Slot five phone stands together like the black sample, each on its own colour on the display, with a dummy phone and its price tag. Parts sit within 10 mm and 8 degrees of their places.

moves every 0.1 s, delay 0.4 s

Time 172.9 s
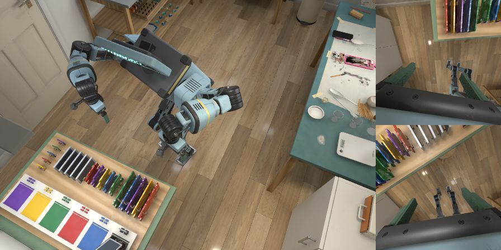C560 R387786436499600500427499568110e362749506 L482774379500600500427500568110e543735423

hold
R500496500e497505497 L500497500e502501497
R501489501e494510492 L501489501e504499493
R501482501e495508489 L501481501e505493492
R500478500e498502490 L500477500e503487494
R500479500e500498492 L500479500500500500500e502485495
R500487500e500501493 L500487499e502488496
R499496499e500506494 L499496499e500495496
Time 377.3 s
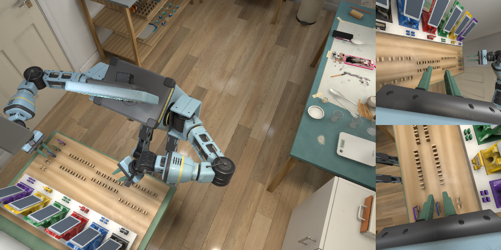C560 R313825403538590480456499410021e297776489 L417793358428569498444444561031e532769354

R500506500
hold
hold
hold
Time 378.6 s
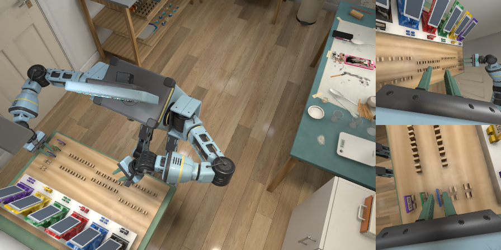C560 R307842410537591480456499410021e297781496 L417793358428570498444444561031e532769354

R500500500500500500478
hold
hold
hold
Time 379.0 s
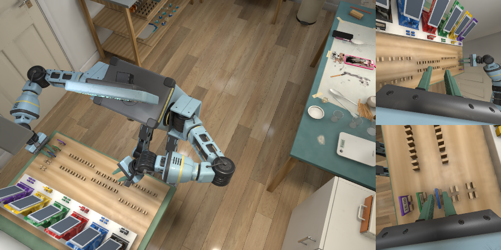C560 R307846410537591481456499410021e297782495 L417793358428570498444444561031e532769354

R500498500
R500486500
R500472500
R501459499
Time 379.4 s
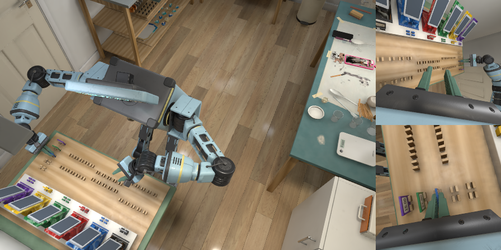C560 R307846410537591481456499410004e297782495 L417793358428570498444444561031e532769354

R505453496
R516463485499499500500e499487489 Le500501500
R529478472497499501500e499486479
R536491464497500502500
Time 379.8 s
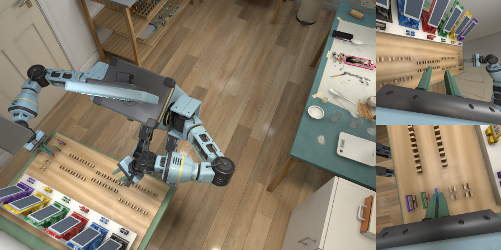C560 R307837410537591481456499410004e297781496 L416793358428570498444444561031e532769354

R538499463497500501500
R539501463496500501500
R539501463496500501500e502492465
R539501462496500502500e505489460
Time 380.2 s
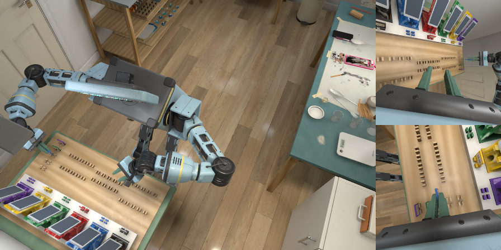C560 R316824401536591479456496410004e297776492 L417793358428570498444444561031e532769354

R539501462496500502500e507491459
R539501463497500501500e510493457
R539501462497500501500e512493458
R539501462496501501500e515494458
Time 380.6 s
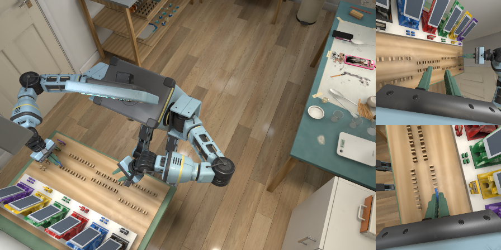C560 R333824385534591474457491410004e297772476 L416792358428570498444444561031e532769354

R539500462496500502500e518494458
R538501463496500502500e521496458
R539501463496500501500e524496459
R539502463497500501500e527497460
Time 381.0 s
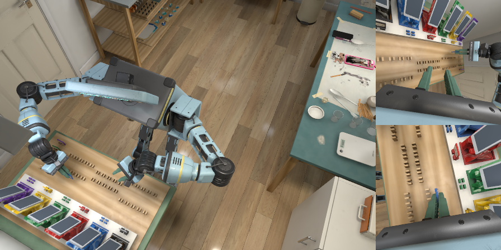C560 R351825368532590470457486411004e301769457 L416793358428570498444444561031e532769354

R539500463496500502500e530497461
R539500463496500502500e533497463
R539501463496500501500
R538502463496500501500
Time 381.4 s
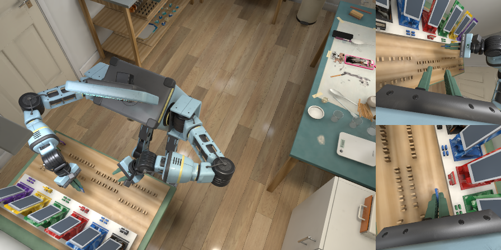C560 R368825352530589466458480412004e311767438 L417793358428570498444444561031e532769354

R536504463496500502500
R528516468495500502500e533508476
R519527475494500503500e525511483
R508524485495500502500
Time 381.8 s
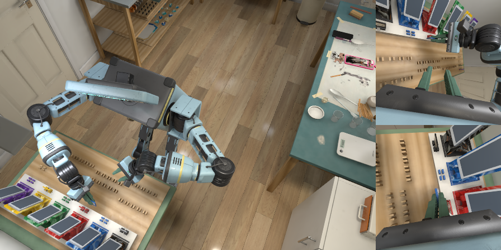C560 R385825335528588461458475413004e325766421 L417793358428570498444444561031e532769354

R500515494497501501500
R498507499
hold
hold
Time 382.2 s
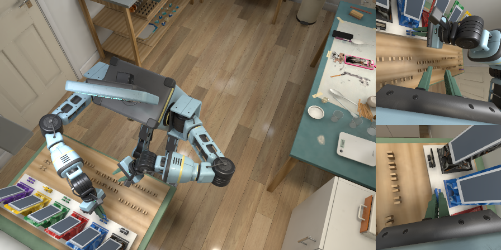C560 R397833322525586455460467415004e340770410 L417793358428570498444444561031e532769354

hold
hold
hold
hold
R499501499
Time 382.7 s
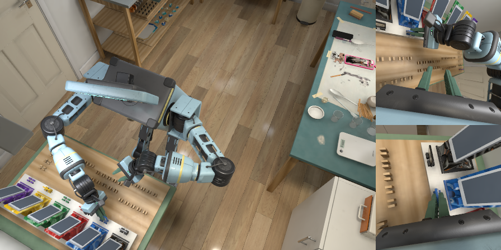C560 R396836321524585454459466416004e341772409 L417793358428570498444444561031e532769354

R498503499
R498504500
R498504500
R499503500
R500503500
R501502501
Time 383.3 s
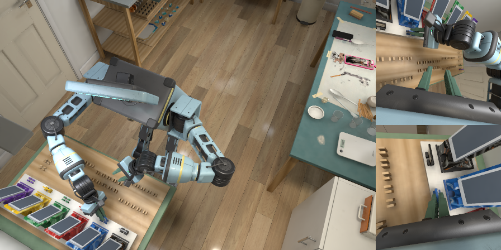C560 R396837321524585454459466416004e340773409 L417793358428570498444444561031e532769354

R501501502501499500500
R500500501506500498500
R499500499510500495500
R500501498512500494500
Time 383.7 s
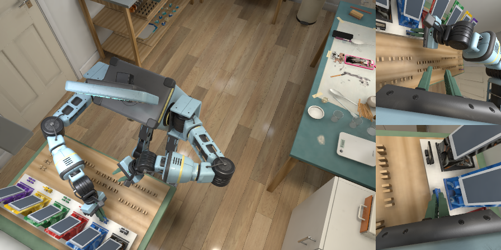C560 R395838321524585454459466416004e340774409 L417793358428570498444444561031e532769354

R500502498512500494500
R500502498511500495500
R499502498510500495500
R499503499509500496500
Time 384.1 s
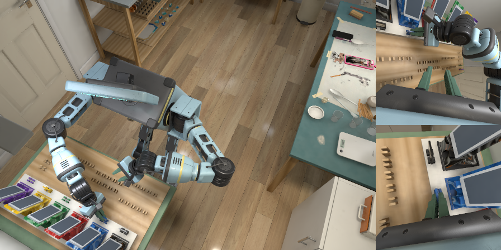C560 R395838321528588463458477412004e341776408 L417793358428570498444444561031e532769354

R500503499507500497500
hold
hold
R500500500500500500500
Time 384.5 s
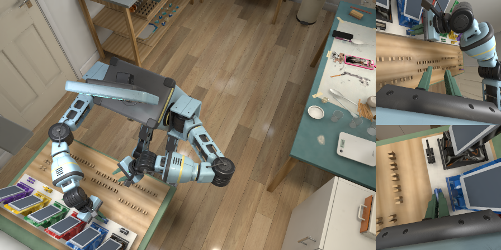C560 R395839320536591478457495410004e348781405 L417793358428570498444444561031e532769354

hold
R500500500
R500500500500500500518
hold
hold
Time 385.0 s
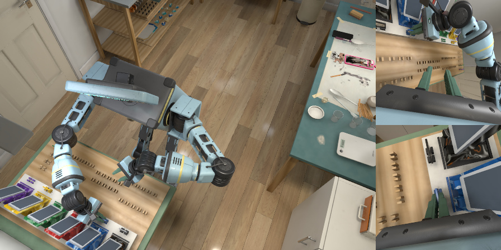C560 R395840320537591482457500410004e351783403 L417793358428570498444444561031e532769354

hold
R500498500
R500486502
R499473506e491481504
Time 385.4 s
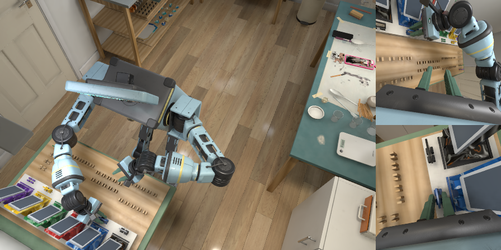C560 R395840320537591482457500410022e351783403 L417793358428570498444444561031e532769354

R488473519e472477513
R475479532e454481523
R467489539e448486531
R464495541
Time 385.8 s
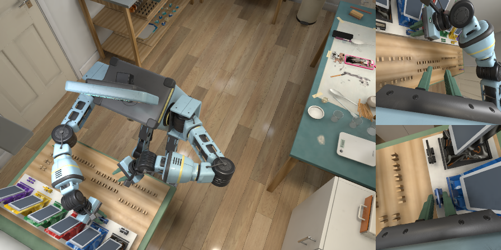C560 R395838321537591482457500410022e351782404 L417793358428570498444444561031e532769354

R464498542
R464499542
R463498543e461496543
R463498542500500500500e466496543
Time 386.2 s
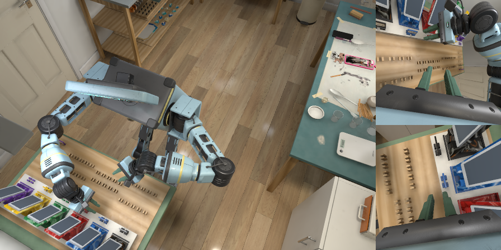C560 R386828333537591482457500410022e334774413 L417793358428570498444444561031e532769354

R463499542e469499545
R463499542e473502545
R464499542e476502548
R464497542e480502548
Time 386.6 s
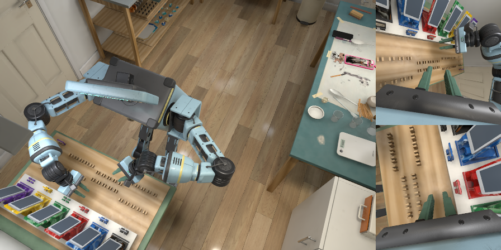C560 R371827351537591481457500410022e315772430 L417793358428569498444444561031e532769354

R464499542e483504549
R464499542e487505548
R464498542e490506550
R464498541e493507550
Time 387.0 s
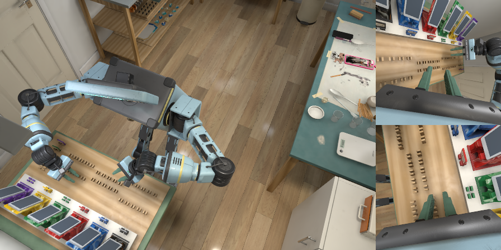C560 R355826370537591481456499410022e303772450 L417792358428569498444444561031e532769354

R464498541e497507548
R464498542
R464498542500500500500
R465501541
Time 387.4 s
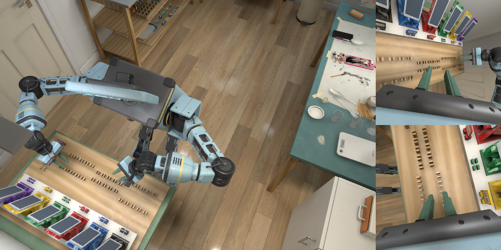C560 R339826388537591481456499410022e297774473 L417793358428569498444444561031e532769354

R469512536
R475524528
R486526516
R495521506
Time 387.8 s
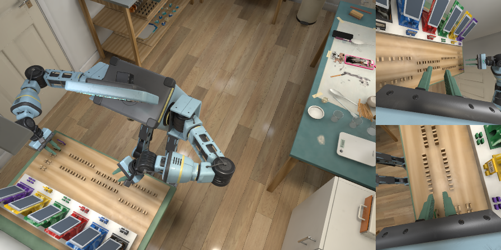C560 R323825407537591481456499410022e297778494 L417793358428569498444444561031e532769354

R499511500
hold
hold
hold
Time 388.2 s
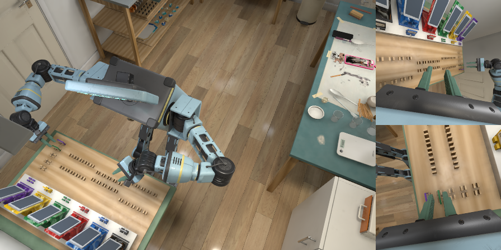C560 R312833419537591481456499410022e300782506 L416793358428570498444444561031e532769354

hold
R500508500
R500516500
R500521501
R500521501
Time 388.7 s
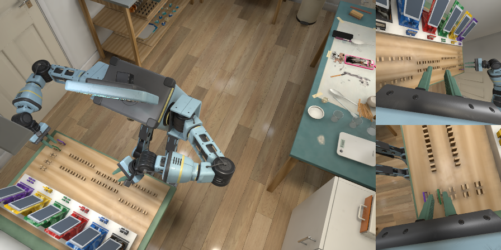C560 R312836419537591481456499410022e300782506 L417793358428570498444444561031e532769354

R500515500
R500508500
R500503500
R500501500500500501500
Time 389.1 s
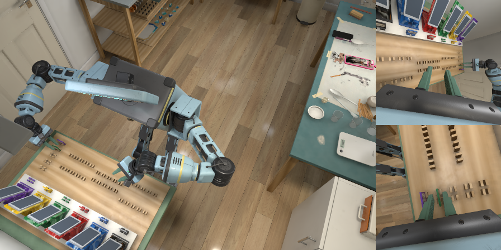C560 R312843420537591481456499410022e300783506 L417793358428570498444444561031e532769354

R500500500500500501478
R500500500
hold
hold
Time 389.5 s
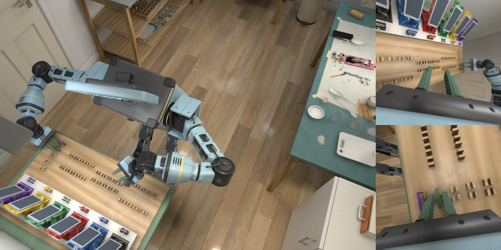C560 R312846419537591481456499410022e299784505 L417793358428570498444444561031e532769354

R500498500
R500486500
R500472500
R501459499
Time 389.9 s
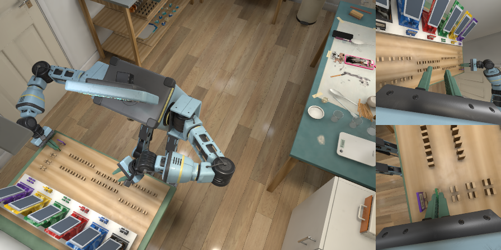C560 R312846419536591481456498410004e299784506 L417793358428570498444444561031e532769354

R503453495499500500500
R510463479498500500500
R517479462497500501500e493488469 Le500500501
R522492453495500502500e492488462
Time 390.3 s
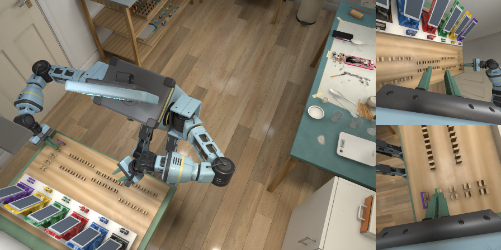C560 R312837419536591481456498410004e300783506 L416793358428570498444444561031e532769354

R523499450494500503500e494491461
R523502451494500503500e497492458
R523501450494500502500e499492457
R524502449494500502500e502493455
